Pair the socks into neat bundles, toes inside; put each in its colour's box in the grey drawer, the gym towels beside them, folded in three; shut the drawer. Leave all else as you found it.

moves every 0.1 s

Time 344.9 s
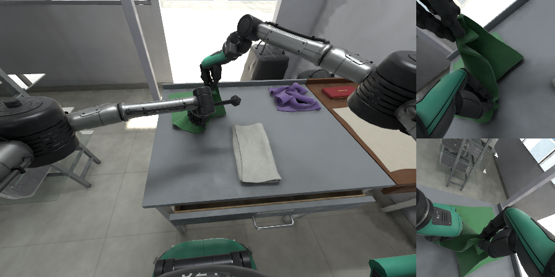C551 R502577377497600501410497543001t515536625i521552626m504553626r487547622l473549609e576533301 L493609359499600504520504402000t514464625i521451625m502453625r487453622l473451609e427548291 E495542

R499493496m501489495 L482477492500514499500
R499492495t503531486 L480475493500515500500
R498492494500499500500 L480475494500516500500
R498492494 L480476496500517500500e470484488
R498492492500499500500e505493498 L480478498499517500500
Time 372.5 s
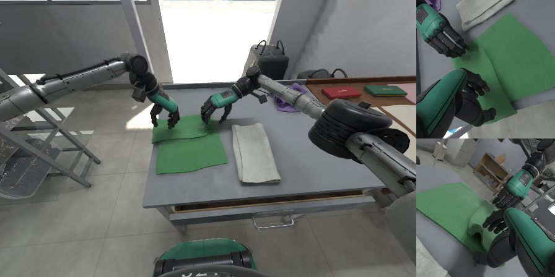C551 R507606360470595490410468469052t515513624i521580625m504580625r488581622l473581609e568553300 L458600346466594491410465476035t515478624i521428625m504428625r488428621l472426609e403541281 E495542

R495505492500509502500t500504500i500495500m500495500r500495500l500495500 L507501484501500494500
R495504493500510502500t500504500i500495500m500495500r500495500l500495500e526506491 L508502481502500493500
R495503495499509502500t500504500i500495500m500495500r500495500l500495500e520502492 L510503478502500492500
R495503496499506502500t500504500i500495500m500495500r500495500l500495500 L511505477502500491500
R495503497500502501500t500504500i500495500m500495500r500495500l500495500 L511507478502500490500
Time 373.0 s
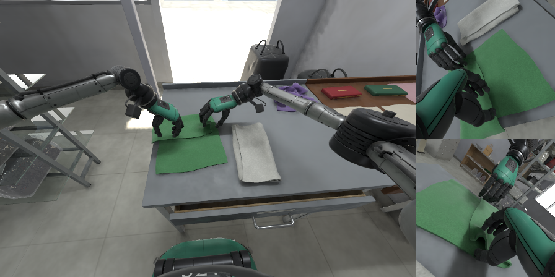C551 R504608357466594493408466482039t515519624i521572625m504572625r488573622l473574609e579556296 L464602336480598495406479474035t515478624i521428625m504428625r488428621l472426609e395543275 E495542

R496501499t500504500i500495500m500495500r500495500l500495500 L511510480502500489500
R496501499t500505500i500495500m500495500r500495500l500495500 L510512482502500488500
R496501500t500505500i500495500m500495500r500495500l500495500 L508513486503500489500
R497501500t500505500i500494500m500495500r500495500l500495500 L507513489502499492500
R498500500t500505500i500494500m500495500r500495500l500495500 L505510492501499494500
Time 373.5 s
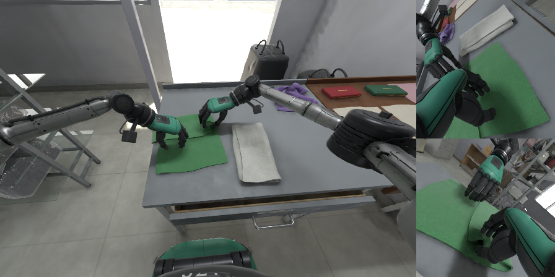C551 R502609357466594494408466482024t515525625i521564626m504565625r488566622l473566609e578556296 L469609328497600499404497473035t515478624i521428625m504428625r488428621l472426609e389549266 E495542

R498500499t500505500i500494500m500495500r500495500l500495500 L503507495501500496500
R498500499t500505500i500494500m500495500r500495500l500495500 L502506498
Rt500505500i500494500m500495500r500495500l500495500 L501506499
R499500500t500505500i500494500m500495500r500495500l500495500 L500506500
Rt500505500i500494500m500495500r500495500l500495500 L500504500
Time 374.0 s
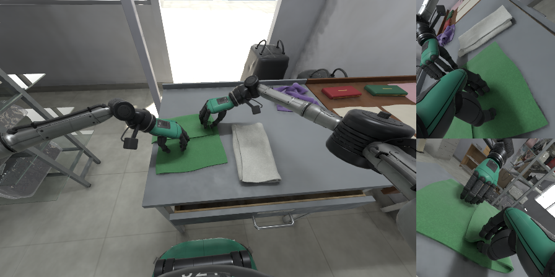C551 R501609357466594494408466482009t515533625i521555626m504557625r488558622l473558609e578557296 L470612327500600500404500474035t515478624i521428625m504428625r488428621l472426609e388551265 E495542

Rt500505500i500494500m500495500r500495500l500495500 L500503500
Rt500506500i500493499m500495500r500495500l500495500 L500502500
Rt500506500i500494498m500495500r500495500l500495500
Rt500507499m500495500r500494500l500495500
Rt500507499m500495500r500494500l500496500
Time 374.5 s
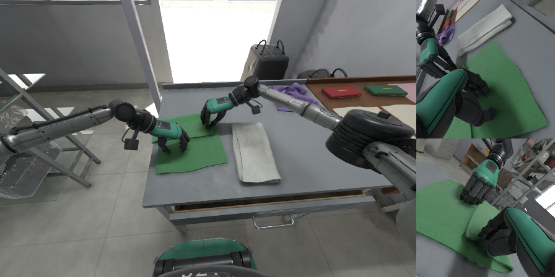C551 R501609357466594494408466482000t515536625i522552626m504550626r488550622l472551609e578557296 L470613327500600500404500474035t515478624i521428625m504428625r488428621l472426609e388551265 E495542

Rt501510497i499493498m500498499
Rt501517494i499489496m501497497
Rt502522492i498486495m501495497
hold
hold
R501498500 L500501500
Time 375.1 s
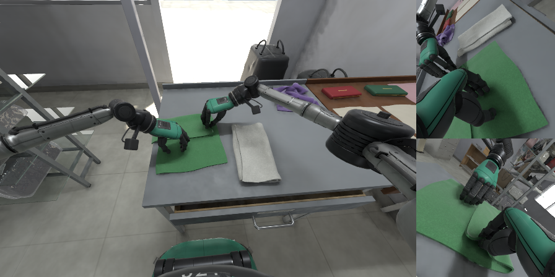C551 R501609357466594494408466482000t515538625i520551626m504549626r488547622l473549609e578557296 L470613327500600500404500474035t515478624i521428625m504428625r488428621l472426609e388551265 E495542

R502497501 L500502500m500500501
R502495501
R503495501 Lt499500500
R506495501
R508497501
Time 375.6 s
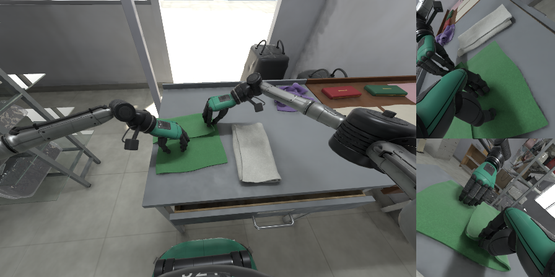C551 R503607358466594494408466482000t515538625i520551626m504549626r488547622l473549609e579556296 L470613327500600500404500474035t515478625i521428625m504429626r488428621l472426609e389551265 E495542

R509499501
R509500501 Lm500499500
R508501501
R507501501
R505501501 Lm500499500
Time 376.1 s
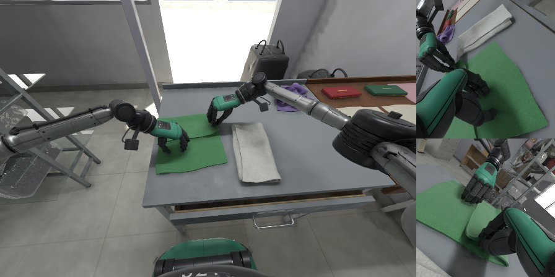C551 R507607358466594494408466482000t515538625i520551626m504549626r488547622l473549609e581556296 L470613327500600500404500474035t515478625i521428625m504428625r488428621l472426609e388551265 E495542

R504500501 Lt500500499
hold
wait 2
Li499500500
Lt500498500i500502500m500501500r500504500l500504500
R500500500t502512495i500495498m500502499r499506501l498506501 L500501500500500500500t501492499i500505499m500502499r500506500l500506500
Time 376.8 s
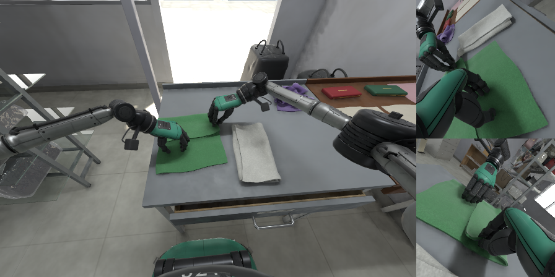C551 R508607358466594494408466482000t515538625i520551626m504550626r488547622l472549609e581556296 L470613327500600500404500474034t515478624i521429625m504429625r488429621l472428609e388551265 E495542

R500501500t501496498i501512501m500514500r499514501l498514501 Lt501487498i500508498m500504499
Rt500485499i501519500m500521501r499522500l499520500 Lr500504500l500503500
Rt501483500i500520500m500518500r500516499l501519499 Lt500496500i500503500r500503500l500503500
Ri500513499m500511500r501509499l501511499 Lt500502501r500503500l500503500
Rm500504499r501506499l501506499 Lt500504501i500500501m500501501r500503500l500503500
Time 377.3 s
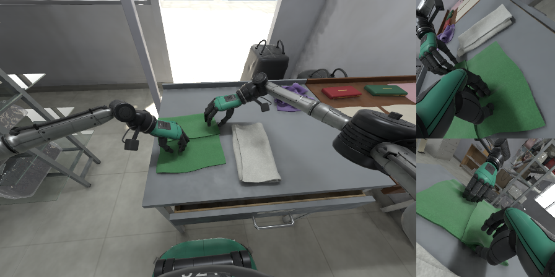C551 R508607358466594494408466482034t515522624i521572626m504571626r487568622l472572609e581556296 L470613327500600500404500474020t516469623i521435624m504432624r488436621l472434609e388551265 E495542

Rt500499500i500501499 Ll500502500
Lt500503501r500502500l500502500
Lm500501500
L499500499t500502501
R501500500 L499499499r500501500l501501500
R502500500 L500497500
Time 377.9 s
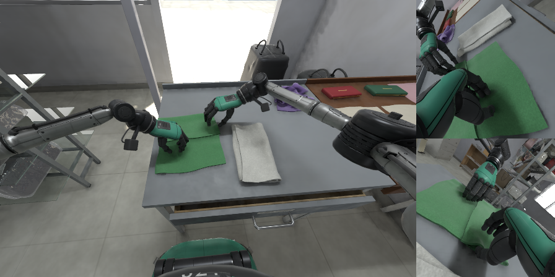C551 R508607358466594494408466482035t515522624i521572625m504572625r488572621l472574609e581556295 L470613327500600500404500474023t515472624i521435625m504433625r488438621l472436609e388551265 E495542

R503499500 L500494500m500501500l500501500
R504497500 L500491500r500501500
R505494501 L500490500t500503500i500496500m500497500r500492500l500492500
R505492500 L500491499t499506500i500493500m500494500
R503492496500500499500 L499494497500501500500r500491500l501491500e498494499
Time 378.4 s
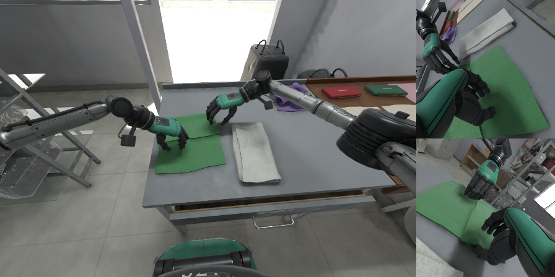C551 R511605358466594494408466482035t515522624i521572625m504572625r488572621l472574609e582555295 L470608327500600500404500474031t515476624i521430625m504430625r488432621l473430609e388550265 E495542

R501493491500500497500 L498496494500503499500t500503500r500494500l500494500
R500491485501500496500 L497496490500504499500
R500490479501500494500e522488492 L496496486500505499500
R500491473501500493500e524486491 L495495484500506499500
R499493468501500492500e523487489 L495497483500507499500
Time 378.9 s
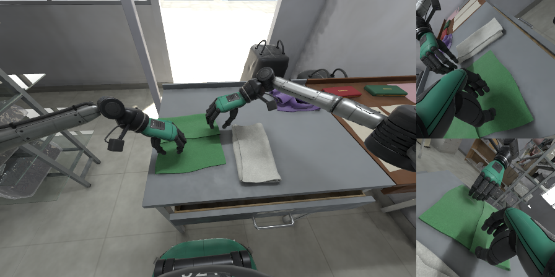C551 R511601348476597496405476482035t515522624i521572625m504572625r488572621l472574609e592550292 L468606321502600501402502483035t515478624i521428625m504428625r488427621l472425609e385548261 E495542

R499497466501499492500e521491488 L494499484500506499500
R498500467501499493500e517492490 L494500485500505499500
R498504467501499494500e515493491 L494502486500504499500
R497504467501499494500 L495501487500504499500
R498507467501499494500 L495502487500505500500
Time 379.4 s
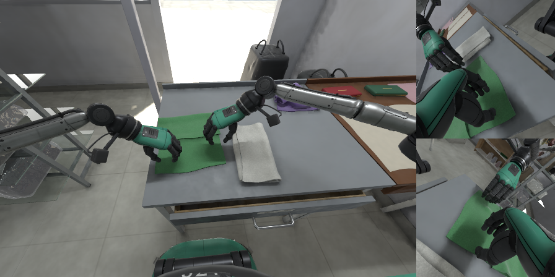C551 R510602330489599498403489480035t515522624i521572625m504572625r488572621l472574609e601546286 L465607313504600501400504491035t515478624i521428625m504428625r488427621l472425609e381548256 E495542

R498508469501499494500 L495502487500505500500
R498510474501500495500 L497505488500504500500
R499512480501500496500 L498507489
R500512487 L499508493499501500500
R501510493 L500507496
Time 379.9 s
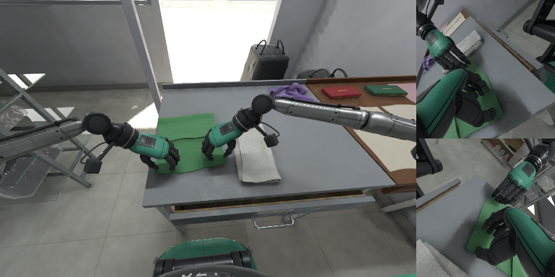C551 R510608319496600500402496479035t515522624i521572625m504572625r488572621l472574609e604546284 L464610308504600500400504496035t515478624i521428625m504428625r488427621l472425609e380548252 E495542

R500505497 L501505498
hold
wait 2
R500501500t500499500r500501500l500501500 L499501500t500501500i500499500m500499500r500499500l500499500
R499503499 L499502500
R498504499 L499503501
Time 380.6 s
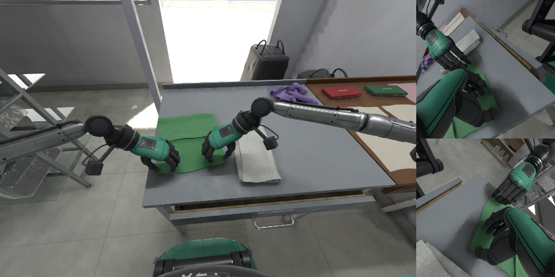C551 R510610319496600500402496479036t515521624i521572625m504572625r488573621l472575609e604547283 L463611307504600500400504496036t515479624i521427625m504427625r488427621l472425610e380549252 E495542

R498504499500500499500 L499502501
hold
R500500499 L500500500
hold
hold
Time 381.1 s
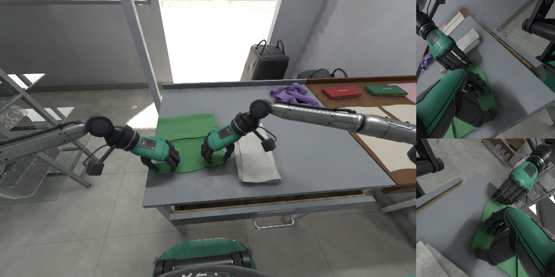C551 R509611318497600500402497479036t515521624i521572625m504572625r488573621l472575609e604547284 L463612308504600500400504496037t515479624i521427625m504427625r488426621l472425609e380549252 E495542

R500500500
R500501500 L500501500
R500502500 L500502500
R500503500 L500503499
R500503499 L500503499
R500503499 L500503500
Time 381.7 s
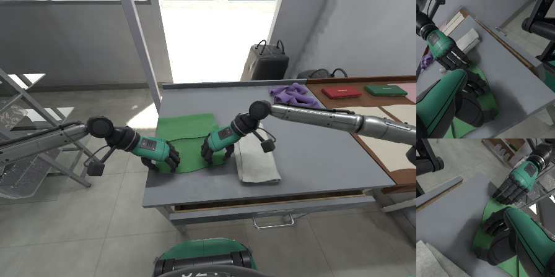C551 R509612318497600500402497479036t515521624i521572625m504572625r488573621l472575609e603547284 L463613308503600500400503496037t515479624i521427625m504427625r488426621l472425609e380549252 E495542

Lt500501501
R500502500
L500503500500500499500m500500501
Rm500501500
hold
Rt500502500i500499500m500498500r500498500l500496500 Lt500497500i500501501m500503500r500502500l500502500
R499502500t500504500i500496500m500496500r500496500l500494500 L501503500t500495500i500504501m500506500r500504500l500504500
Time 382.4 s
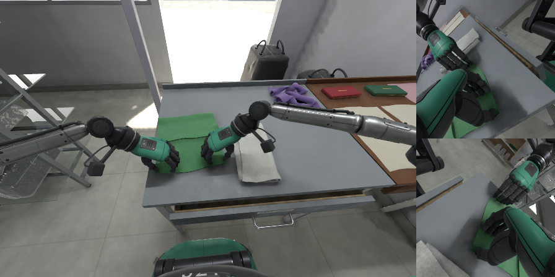C551 R509612318497600500402497480035t515521624i521572625m504571625r488572621l472573609e603547284 L463613308504600501400504496036t515479625i521428625m504429626r488427621l472425609e380549253 E495542

R497502499m500496500r500496500 L502502500t500494500r500504500
R496502499t500505500i500496500m500496500r500496500l500495500 L503502500i500506500m500506500r500504500l500504500
R497502499i500496500m500496500r500496500l500495500 L503502500t500494500i500507500m500506500r500504500l500505500
R497502499t500504500i500497500m500496500r500496500l500495500 L504502500t500494500i500507500m500506500r500504500l500505500
R497502499t500505500i500496500m500496500r500496500l500495500 L504503500t500494499i500507499m500506499r500504500l500505500
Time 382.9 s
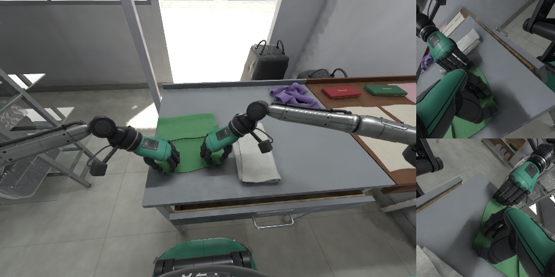C551 R508612318497600500402497479025t514525624i521565625m504565625r488565621l472565609e602548285 L465612308504600500400504497020t514472625i521437626m504438626r488434621l472433610e380550253 E495542

R497502500i500496500m500496500r500496500l500495500 L503503500t500494499i500507499m500506499r500504500l500506500
R497502500t501505500m500496500r500496500l500496500 L503502500t501494500i500507500m500506500r500504500l500506500
R497502499t500505500i500496500m500496500r500496500l500495500 L503502500m500505500r500504500l500506500
R497503499t500505500i500496500m500496500r500496500l500496500 L503502500t501496500i500506500m500505500r500504500l500506500
R497502499t500506500i500496500m500496500r500496500l500496500 L503502500t500494500i500507500m500506500r500504500l500506500
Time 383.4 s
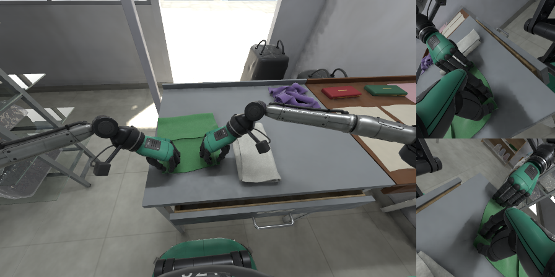C551 R506612318497600500402497480015t514530625i521560625m504559625r488559621l472558609e602548286 L467612308504600500400504496007t515467625i521445626m504445626r488440621l472442610e381550254 E495542

R497502499t500506500i500496500m500496500r500496500l500495500 L503502500i500507499m500506499r500504500l501506500
Rt501506499i500496500m500496500r500496500 Lt500493500i500507499m500506500r500504500l501506500
Rt501506499i500496500m500496500r500496500l500495500 L500503499t501497499i500506498m500506499r500504500l500506500
Rt501506500i500496500m500495500r500496500l500495500 Lt501485495i499508497m500504498r500508500
R500503500i500495500m500495500r500495500 L500503500t503473490i498514494m501507496r500509500
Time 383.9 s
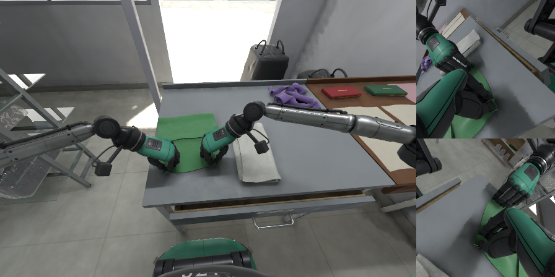C551 R505612318497600500402497480004t515536625i521555626m504554626r488553621l472551609e601548286 L467612308504600501400504497001t514466625i521451625m504451625r488448622l472450610e381550255 E495542

Rt500505500i500495500m500495500r500495500 Lt504464485i498517492m501508495
R500503500t500502499i500494499m500494499r500495500
Ri500493498m500494499r500496500
Rt501515495i499493497m500496497
Rt503526491i499489495m501494496
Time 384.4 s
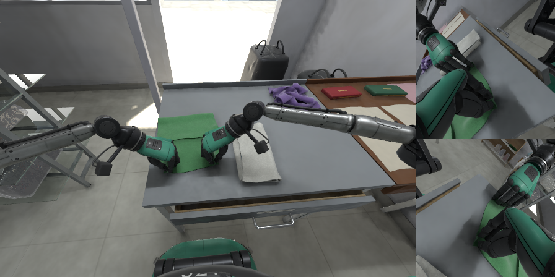C551 R505612318497600500402497479001t515536625i521552626m504551626r487547622l472549609e601548286 L467612308504600501400504496000t515463625i521449626m504450626r488453621l472451610e382550255 E495542

Rt504535485i498485493m501492495
Rm501492496
R500502500
R500499500499502500500 L499498500499498500500
R500495501498504500500 L499494501498495500500
R500488503497508500500 L500489502497492500500
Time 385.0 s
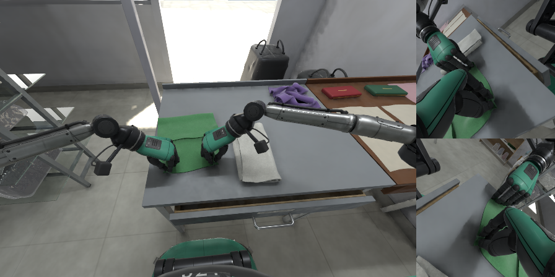C551 R505611317497600498402497482000t514538625i520553626m504551626r487547622l472549609e601548285 L467611308504600499400504493000t515463625i521449626m504449626r488453621l472451610e381550254 E495542

R500483505497510499500 L500484504496489500500
R499480507496512499500 L499480506496486500500
R499479509495514499500 L498479509495485501500
R498479513495515498500 L497479513495484501500
R497480516495515498500 L498480516495484501500
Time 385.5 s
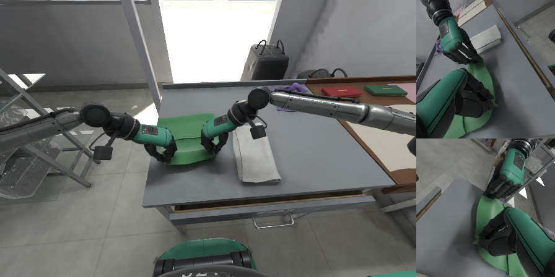C551 R505601322497600491400498506000t514538625i520553626m504552626r487547622l472549609e602544286 L467601312504600492405502468000t514463625i521449626m504449626r488453621l472451610e380546254 E495542

R496482519495514498500e494488507 L497481519495484501500
R496483522496514498500 L496483521495484501500
R496485523496514497500t505531486 L496485523495485502500
R496487524496514497500 L496487524495485503500
R496488525496514497500 L497489524495485503500
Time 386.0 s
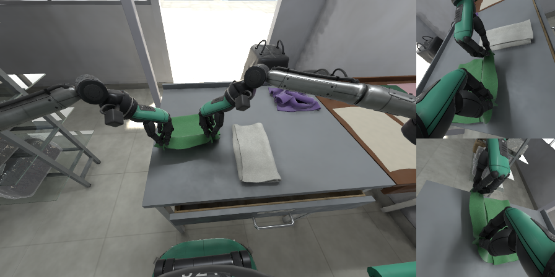C551 R503592333498599483405503532000t513539625i520553626m504552626r487547622l472549609e598539290 L465593323505599484418495443000t514462625i521449626m504448626r488453621l472451610e383544259 E495542

R496490526496513497500i500482493 L496490525495485502500e508492514
R496493527496513496500 L496492526495486502500
R495495527496514496500m501490495 L495495527496486503500
R495498528496514496500 L495498527496485504500
R495501528496514496500t507532486 L496500527495484504500
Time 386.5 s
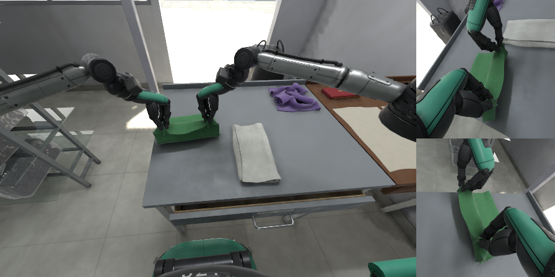C551 R500588347499597475416513554000t512538625i517552626m505552626r487547622l472549609e588536296 L463590337506597476437485424000t514462625i521449626m504448626r488453621l472451610e388541268 E495542

R495502528496514495500e477493511 L496502527495485504500
R495502527496513495500e476493510 L495503527495485504500
R495503527496513495500e474496509 L495504526495486504500
R496506527496512495500e472499508 L496505525495487504500
R496510526496510496500 L496510524495489504500
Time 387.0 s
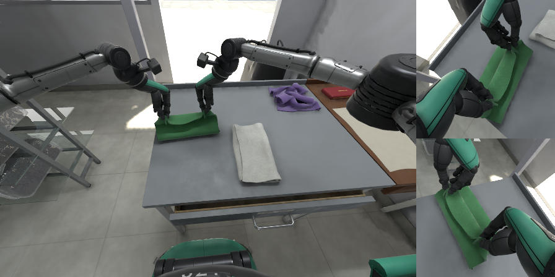C551 R497590361500594467433525570000t511538625i517552626m505552626r487547622l472549609e574534302 L460591351507594468461473412000t513462625i521449626m504448626r488453621l472451610e397540277 E495542

R496514524496508496500 L496514523495490504500
R496518521496507497500 L496519521495492503500
R497521516496505497500 L497521517495494502500
R498521511497503498500 L498521511496497501500
R499519507498501499500 L499519506498499501500
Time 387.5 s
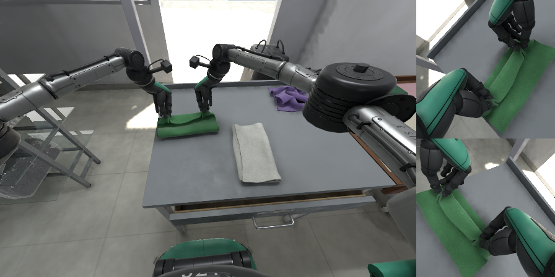C551 R495600371500591458443534575000t511538625i517552626m505552626r487547622l472549609e557539304 L459601361508591459473463411000t513462625i521449626m504448626r488453621l472451610e408543284 E495542

R500514504 L499515503499500501500
R500510502500500500500 L499510502
L500505500
L500502500500500500500
L499500500
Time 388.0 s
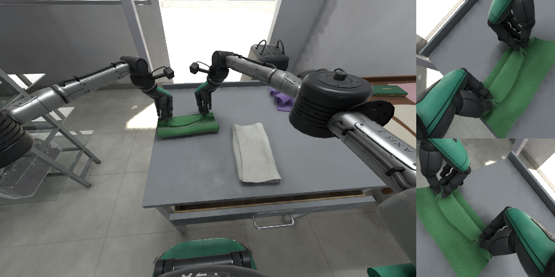C551 R495604372500591457443535574000t511538625i517552626m505552626r487547622l472549609e552542304 L459606362508591458474462412000t513462625i521449626m504448626r488453621l472451610e411545285 E495542

hold
L499499499
R500497499 L500496499500501500500e499495500
R500493497499499500500 L501493498
R501489494499498500500 L502489496499502500500
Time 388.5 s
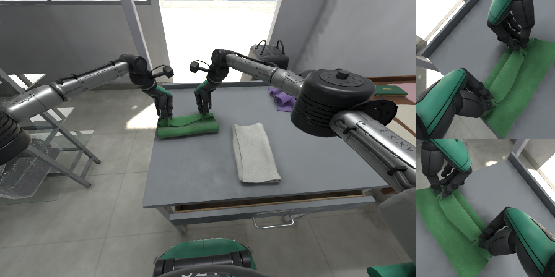C551 R495603371500590457442535574000t511538625i517552626m505552626r487547622l472549609e553541304 L459604361507591458473461412000t513462625i521449626m504448626r488453621l472451610e410544285 E495542

R501486492499497500500 L502487494498503500500
R501484490498497500500 L503484493498504500500
R500483487497497501500 L504483490498504500500
R501484485497496501500 L505484487497504499500
R501485483496496501500e513491500 L505485485496503498500
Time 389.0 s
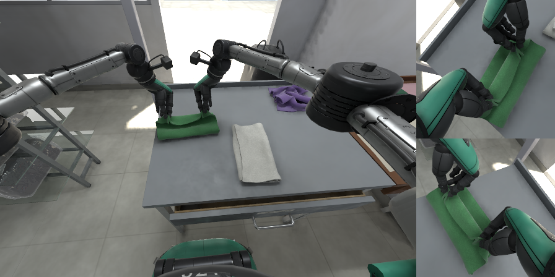C551 R496594365502589454437537568000t511538625i517552626m505552626r487547622l472549609e560538304 L461596356505589454466458416000t513462625i521449626m503448626r488453621l472451610e409541285 E495542

R501486482495497501500 L505486483496503498500
R502489481495498502500 L505488482496503498500
R502491480495497502500 L505492481495503498500
R502494480495497501500 L506494480495502498500e493497496
R502495479495498501500 L506496479495502498500
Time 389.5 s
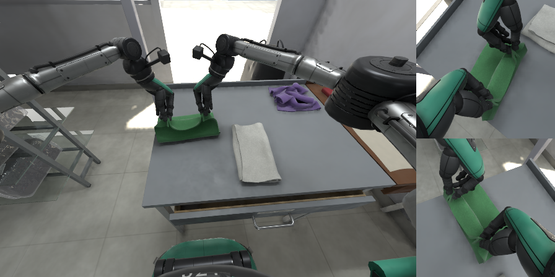C551 R496590354503584446433541562000t511538625i517552626m505552626r487547622l472549609e567536303 L464590346506585447461453421000t513462625i521449626m503448626r488453621l472451610e405540283 E495542

R502496479495499501500m500490495 L504497480495502498500
R502498481495499501500 L504498482495501499500
R502499484496499500500 L503499485496501499500
R502499488497499500500 L503499488
R501499492498499500500 L502499492
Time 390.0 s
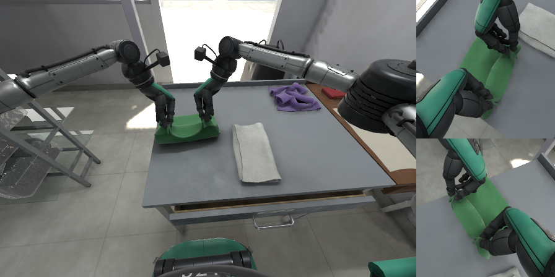C551 R497588346503581441432545558000t512538625i517552626m505552626r487547622l472549609e573536302 L466590337506581442458449425000t513462625i521449626m503448626r488453621l472451610e401540280 E495542

L501499496499500500500
R500500499
hold
hold
R500501502501500500500 L500501502501500500500
R499502505503499501500 L499502505503501500500
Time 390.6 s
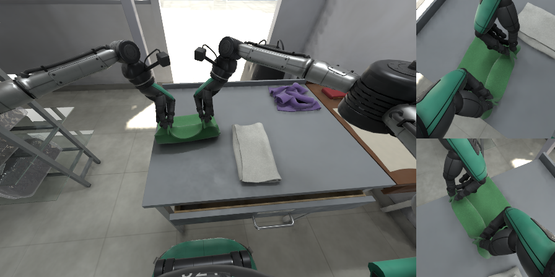C551 R497589345503581441432545558000t512538625i517552626m505552626r487547622l472549609e573536302 L466590337506581442458449425000t513462625i521449626m503448626r488453621l472451610e401540280 E495542

R498503508505499501500 L499503508505501500500
R498505510506499501500e498498500 L498504511506501500500
R497507512508499502500 L498507513508501499500
R497509513510498502500 L498509513510501499500
R497511512510498502500 L498512512511502500500
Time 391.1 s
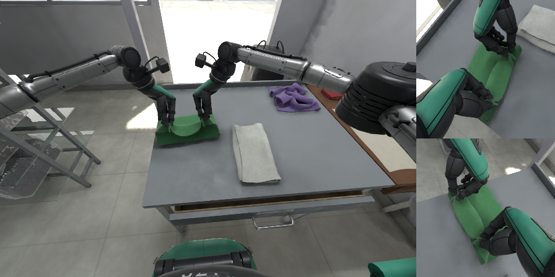C551 R496593352502588452429535561000t512538625i517552626m505552626r487547622l472549609e573537302 L465594344506588452456459420000t513462625i521449626m503448626r488453621l472451610e401542280 E495542

R497512511510497503500 L498512512511503500500
R498513511511497503500 L498513511511504499500
R499514509511496503500 L498514509511504499500
R499515507511496503500 L498514507511504499500
R499514505512496503500i502482492 L498515506512504499500
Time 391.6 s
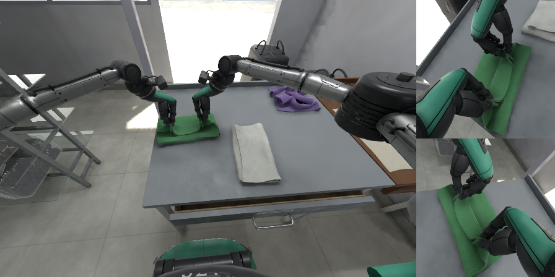C551 R495600358500595469424520562000t512538625i517552626m505552626r487547622l472549609e575541301 L463601350504595470450476417000t513462625i521449626m503448626r488453621l472451610e399545277 E495542

R499513503511496502500 L499513504511505499500
R499510502509496502500t506533485 L499511501509504500500e493502494
R500508501506497501500e505501498 L500507500507503500500
R500506500504498501500 L500504500505502499500
L500502500
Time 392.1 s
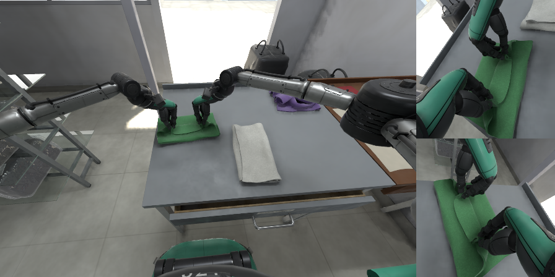C551 R495605360499599484419509559000t514539625i522551626m505552626r487547622l472549609e578543300 L463606351503599485444489418000t514462625i522449626m503448626r488453621l472451610e395547274 E495542

hold
L500500500
hold
Rt505531486i497484493 Lt505470486i498518492
Rt503519492i498494497m499498497r499508501l498507502 Lt503482492i499508496m501502497r499492502l498493501
Rt502495498i499516501m498514499r499517502l497518502 Lt502505499i500488501m500486500r499482502l498483502
Rt501478499i499526500m499526500r500526501l500529500 Lt502522500i500477501m500474501r499471502l500471500
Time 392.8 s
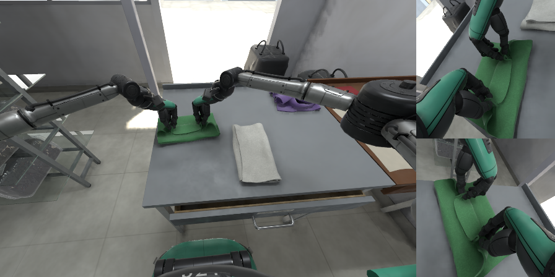C551 R494606360498599484419508559005t514539623i521559626m504559625r486558623l470561611e578543300 L463607352504599485444490418005t514462624i521443626m504441626r487442623l470440611e395547274 E495542

Rt502473500i499522500m500522500r500525500 Lt502526500i499473499m500478499r500475499
Ri500517498m500516499r501516499 Lt500522500i500480498m500484499r501484498
Rt500491500i500506499m500506499r501509499l501506499 Lt500509500i500492499m500494499l502493498
Rt500498500 Lt500502500
Lr500499500
